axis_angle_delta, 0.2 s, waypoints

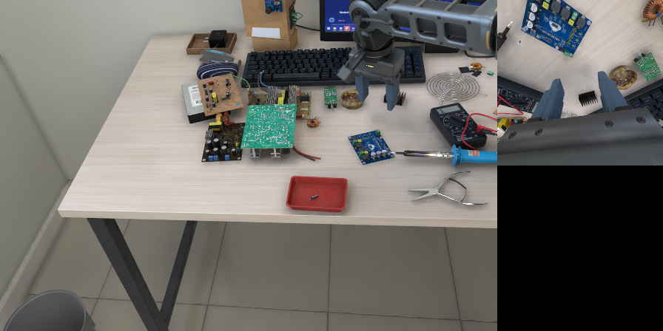R 431 -686 74, -7 -13 -99, 87 -49 0, 55. Camera 494 197 725, 19 -71 -68, -98 -14 -13

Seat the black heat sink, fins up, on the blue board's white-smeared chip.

position: -2.3 -4.3 -0.3; rotation: -0.37 0.17 0.91 6.0
